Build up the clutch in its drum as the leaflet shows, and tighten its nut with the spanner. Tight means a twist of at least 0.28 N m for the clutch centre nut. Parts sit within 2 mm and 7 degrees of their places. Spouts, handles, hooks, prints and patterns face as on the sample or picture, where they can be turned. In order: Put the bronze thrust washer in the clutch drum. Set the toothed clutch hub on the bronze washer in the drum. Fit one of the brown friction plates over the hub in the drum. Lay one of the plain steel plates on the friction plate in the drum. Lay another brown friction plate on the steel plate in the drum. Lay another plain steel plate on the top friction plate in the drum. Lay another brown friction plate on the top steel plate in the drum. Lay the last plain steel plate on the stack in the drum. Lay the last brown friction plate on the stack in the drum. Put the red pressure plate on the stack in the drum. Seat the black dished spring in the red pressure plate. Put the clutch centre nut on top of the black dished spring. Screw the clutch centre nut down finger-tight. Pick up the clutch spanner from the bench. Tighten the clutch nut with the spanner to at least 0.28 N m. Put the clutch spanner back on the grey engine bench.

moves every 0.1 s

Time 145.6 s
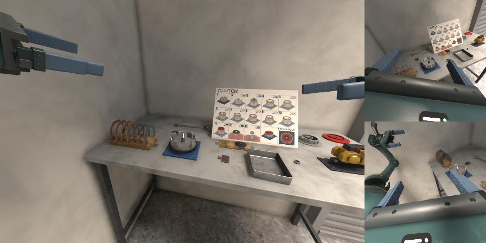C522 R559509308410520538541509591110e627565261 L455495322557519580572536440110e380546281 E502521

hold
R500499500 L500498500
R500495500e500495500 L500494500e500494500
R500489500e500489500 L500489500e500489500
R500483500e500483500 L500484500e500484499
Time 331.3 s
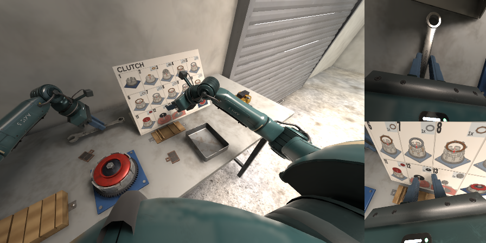C544 R486593370434564540552500586030e583583311 L411607355536591523554500416019e391564268 E481544

L525473466500495500500
L531478458500496499500
L533477457499496499500
L533478458499496499500
L533478458499495500500
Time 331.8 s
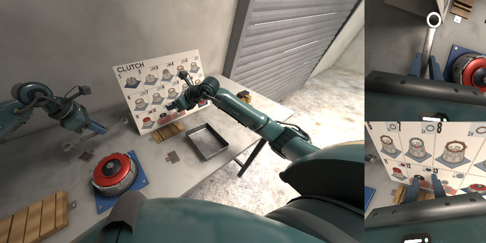C544 R486593370434564540552500586030e583583311 L426595336533591526561500420019e381565254 E481544

L533478458499495500500e492500485
L535477461500495500500
L540477474500494499500
L545477489499492500500
L546481511499490500500
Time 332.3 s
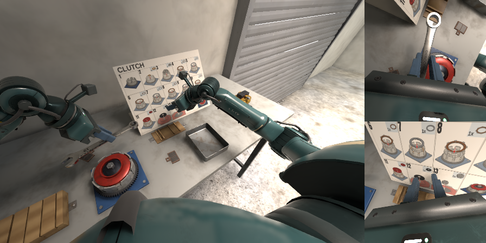C544 R487593370434564540552500586030e583583311 L445583320530591529569500428019e381564254 E481544

L544488526500490500500
L536502531500489500500
L529516528500489500500
L518527519500490500500
L509532510500492500500
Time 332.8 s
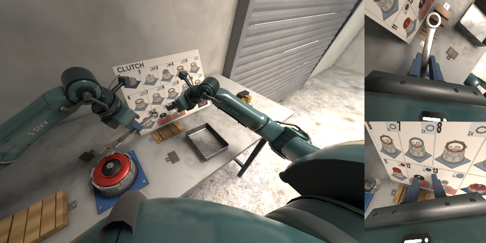C544 R486593370434564540552500586030e583583311 L462587332524591533582500442019e395565271 E481544

L502527503500494500500
L500518500
L499508499500499500500
L500503500
hold
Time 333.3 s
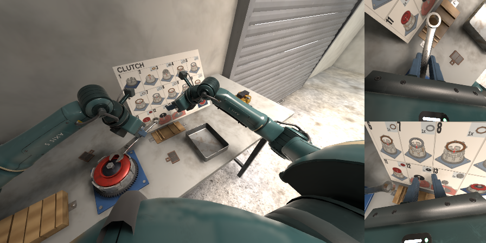C544 R486593370434564540552500586030e583583311 L463595333522591535585500447019e395569269 E481544

hold
L496501500500497500500
L493502500499495499500
L493502497
L496501494
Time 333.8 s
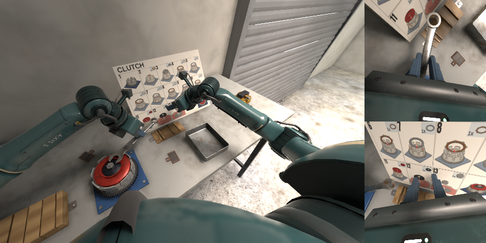C544 R486593370434564540552500586030e583583311 L461596333521591535587499451019e394570268 E481544

L497500491
L498500491
L498499491499499500500
L498499493
hold
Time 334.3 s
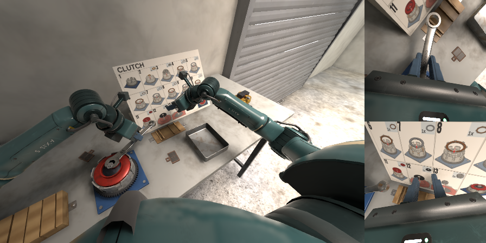C544 R487593370434564540552500586030e583583311 L460596329521591535587498451019e392570266 E481544

L500500498
hold
hold
L500500497
L500499495500500500500
L503499494500503500500
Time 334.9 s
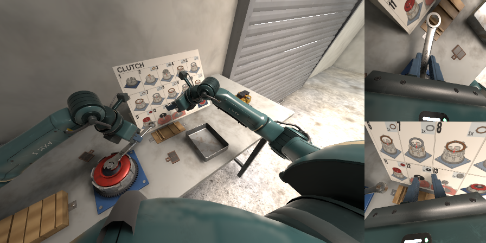C544 R487593370434564540552500586030e583583311 L459596327521591535587499451019e392570265 E481544

L507499495500506500500
L511500492500511500500
L514500489500515500500
L515500487499516500500
L515500486499517499500
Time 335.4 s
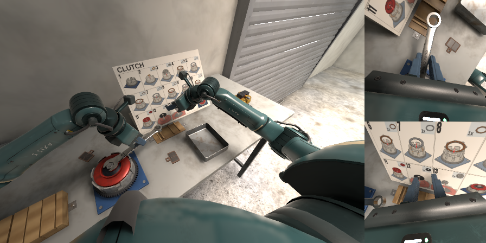C544 R486593370434564540552500586030e583583311 L465596324527591530575500434019e392570265 E481544

L514499485499517499500
L514499484499517499500
L513500483499517500500
L512500482499517500500
L511499481499517499500
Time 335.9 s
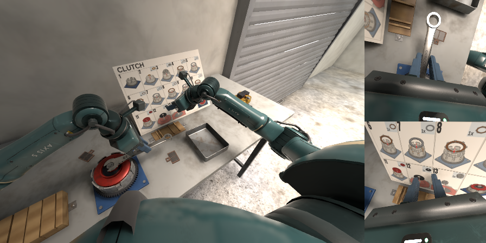C544 R486593370434564540552500586030e583583311 L471596317535591520551500414019e392570266 E481544

L510499480499517500500
L509500479499517500500
L507500479499517500500
L506500478499517500500
L505500478499517500500
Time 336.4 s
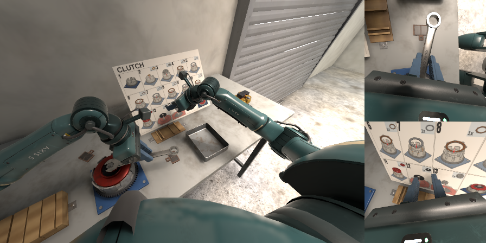C544 R486593370434564540552500586030e583583311 L474596308540591509523500403019e392570265 E481544

L503500477499517500500
L502500477499517500500
L501500476498517500500
L499500476498517500500
L498500475498518500500
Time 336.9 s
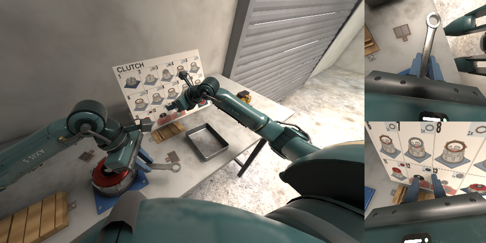C544 R486593370434564540552500586030e583583310 L475596299541591497493500400019e391570265 E481544

L496500475498518501500
L494500475498518501500
L493500476498517501500
L491500476498517501500
L490500476498518501500
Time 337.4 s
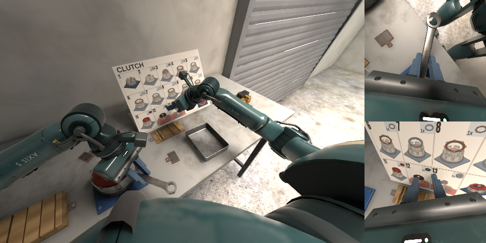C544 R486593370434564540552500586030e582583310 L473596290538591485463500407019e390570263 E481544

L488500476498518501500
L486500477498518501500
L484500478498518501500
L483500479499518502500
L481500479499518502500
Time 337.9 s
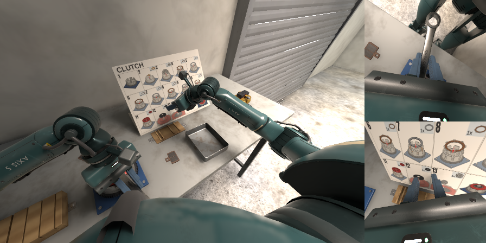C544 R486593370434564540552500586030e582583310 L469596281532591475437501422019e388569261 E481544

L480500481498518502500
L481500483498515503500
L483500487498511503500e494492497
L487500490e495492498
L489500493498503503500
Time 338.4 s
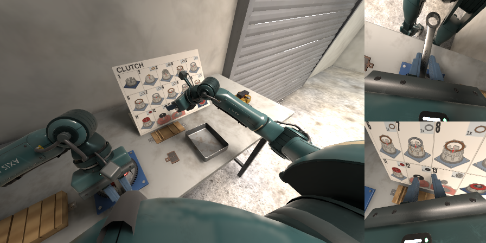C544 R486593370434564540552500586030e582583310 L464596277527591469422502437019e385567260 E481544

hold
hold
L488500492498504503500e496494499
L484500490498508503500e494490498
L479500488498513503500e491486496
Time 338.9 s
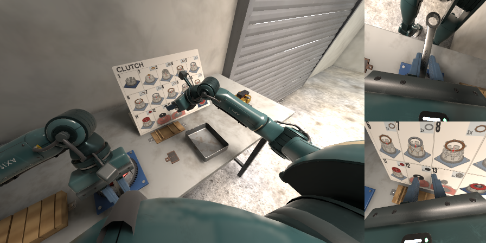C544 R486593370434564540552500586030e582583310 L463596276525591468419502441019e385566260 E481544

L476500487498515503500e492487495
L477500488498514504500e491490495
L479500491499510504500e493490496
L483500493499506504500e495492497
L486500495e497494498
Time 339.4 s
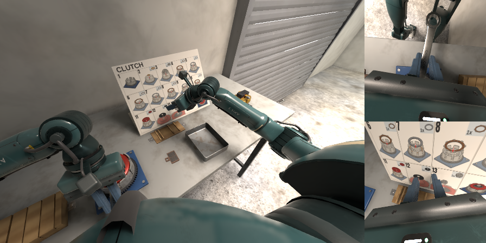C544 R486593370434564540552500586030e582583311 L458596273519591464409502458019e382561258 E481544

hold
hold
L486500495498502504500
L484500495
L484500495
